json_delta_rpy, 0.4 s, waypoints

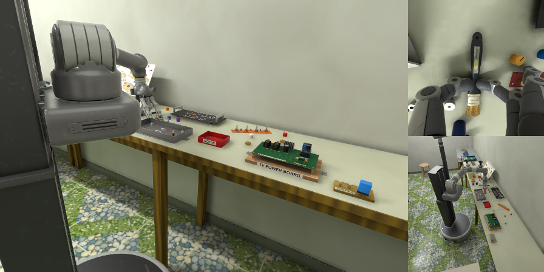R 396 606 805, 4 -13 -99, 28 -95 14, 4, tips 0 -17 157, 30 107 171, 0 10 160, -30 104 173. Camera -12 -619 1171, 52 78 -36, 84 -54 5

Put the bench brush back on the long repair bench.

{"arm": {"position": {"x": 0.1, "y": -0.1, "z": -0.1}, "rotation": {"roll": 0.0, "pitch": 0.1, "yaw": 0.0}, "grip": 0.09, "thumb": {"thumb_x": 0.0, "thumb_y": -5.9, "thumb_z": -0.1}, "index": {"index_x": 0.0, "index_y": -0.7, "index_z": 0.7}, "middle": {"middle_x": 0.0, "middle_y": 4.8, "middle_z": -0.5}, "ring": {"ring_x": 0.0, "ring_y": -2.6, "ring_z": 1.8}}}
